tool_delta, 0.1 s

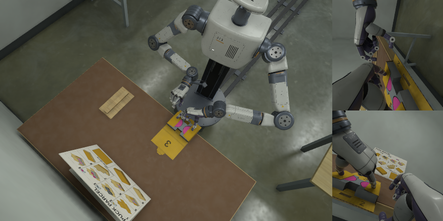R 150 1326 574, -23 71 -66, -55 -65 -52, 38, tips 15 11 114, 15 83 115, 6 43 74, -10 40 66, -22 39 60. L 196 1321 477, -46 71 -53, 76 0 -66, 67, tips 15 10 122, 15 -100 125, 6 -44 74, -10 -40 66, -22 -39 60. Base. Camera 1360, 6 92 38, 100 -7 0

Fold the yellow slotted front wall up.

R510488515488493513499t500500500i500500500m500501500r500500500l501500499 L505503506498502501485t503499500i504509502m500500500r500500500l500500500
